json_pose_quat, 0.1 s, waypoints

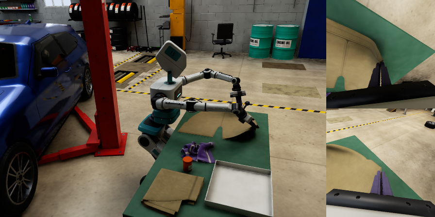R 782 -160 111, 52 49 -70, 69 -72 0, 4. L 652 192 67, 28 -38 -88, 80 60 0, 5. Base. Camera 763 -1889 1022, -34 84 -42, 93 36 -3
{"right": {"position": [0.782, -0.160, 0.111], "rotation": [0.144, -0.855, -0.345, -0.360], "gripper": 0.004}, "left": {"position": [0.652, 0.192, 0.067], "rotation": [0.216, 0.435, 0.867, -0.110], "gripper": 0.005}, "base": [0.000, 0.000, 0.000]}

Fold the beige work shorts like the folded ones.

{"right": {"position": [0.759, -0.158, 0.151], "rotation": [0.152, -0.846, -0.365, -0.358], "gripper": 0.000}, "left": {"position": [0.641, 0.193, 0.092], "rotation": [0.216, 0.450, 0.859, -0.114], "gripper": 0.003}}
